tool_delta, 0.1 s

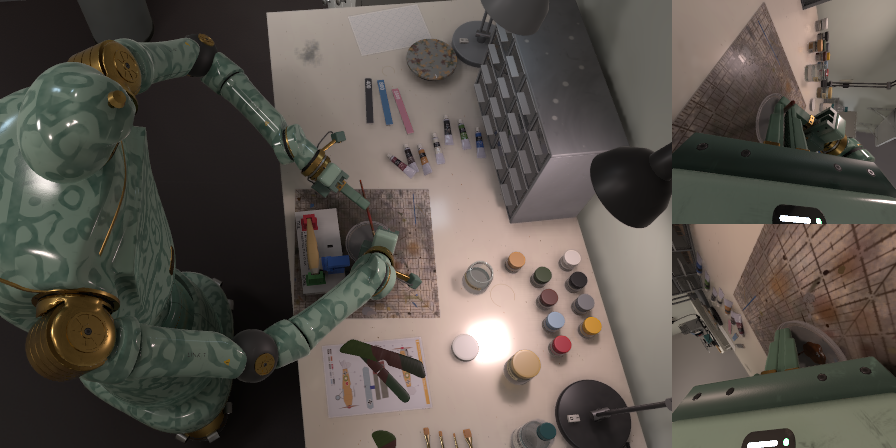R 156 1337 611, 23 67 70, -21 74 -64, 0. L 98 1289 677, 78 45 -44, 17 -82 -54, 4. Base. Camera 1354, 3 90 44, 100 -3 0

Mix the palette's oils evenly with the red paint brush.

R499507505498500500500 L478498481501500500496 B500500500
